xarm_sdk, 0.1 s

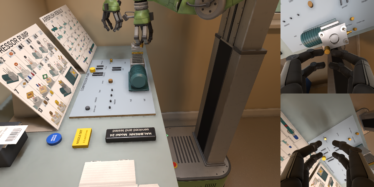R 493 -255 1010, 0 0 -100, -87 49 0, 26, tips 18 -21 147, 18 21 147, -18 21 147, -18 -21 147. L 325 2 999, -11 4 -99, -35 -94 0, 15, tips 18 15 130, 18 -16 130, -18 -12 130, -18 12 130. Base. Camera 390 846 1278, -4 -83 -55, -100 5 0
right.set_servo_cartesian([492.5, -255.0, 1009.7, 179.9, 0.0, -119.6])
right.set_gripper_position(177)
right.move_thumb(18.5, -21.1, 146.9)
right.move_index(18.4, 21.2, 146.9)
right.move_middle(-18.4, 21.2, 146.5)
right.move_ring(-18.4, -20.9, 146.5)
left.set_servo_cartesian([325.2, 1.9, 998.6, -179.9, 6.8, -20.7])
left.set_gripper_position(101)
left.move_thumb(18.1, 15.4, 130.2)
left.move_index(18.4, -15.6, 130.3)
left.move_middle(-18.4, -11.9, 129.9)
left.move_ring(-18.4, 11.9, 129.7)
base.move(0.0, 0.0, 0.0)

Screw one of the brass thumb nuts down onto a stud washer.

right.set_servo_cartesian([492.5, -255.0, 1009.6, 179.9, 0.0, -119.6])
right.move_thumb(18.5, -20.7, 146.2)
right.move_index(18.4, 22.0, 146.7)
right.move_middle(-18.4, 21.5, 146.4)
right.move_ring(-18.4, -20.7, 146.3)
left.set_servo_cartesian([323.5, -6.8, 998.1, -179.9, 6.9, 8.3])
left.set_gripper_position(92)
left.move_thumb(18.6, 14.9, 130.2)
left.move_index(18.4, -14.2, 130.3)
left.move_middle(-18.4, -13.7, 130.0)
left.move_ring(-18.4, 14.9, 129.7)
base.move(0.1, 0.0, 0.0)
